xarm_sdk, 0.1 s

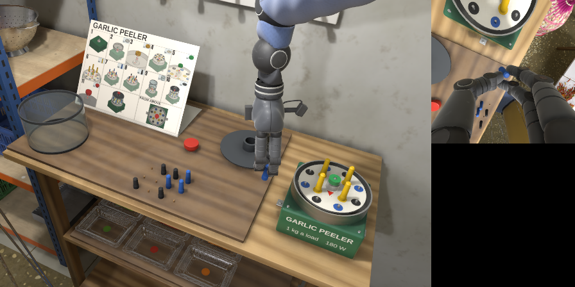R 660 -359 190, -5 -17 -98, -70 -69 16, 0, tips 0 -9 175, 15 15 179, -15 -2 172. Camera 114 -702 752, 57 53 -63, 72 -69 7
arm.set_servo_cartesian([659.8, -359.0, 190.5, 170.8, -4.9, -44.5])
arm.set_gripper_position(0)
arm.move_thumb(0.0, -9.4, 174.7)
arm.move_index(15.2, 14.9, 178.8)
arm.move_middle(-15.2, -2.3, 172.4)

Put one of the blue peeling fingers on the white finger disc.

arm.set_servo_cartesian([682.4, -404.2, 203.9, 170.7, -5.2, -44.5])
arm.move_thumb(0.0, 26.2, 151.1)
arm.move_index(15.2, -25.0, 155.8)
arm.move_middle(-15.2, -21.2, 160.6)
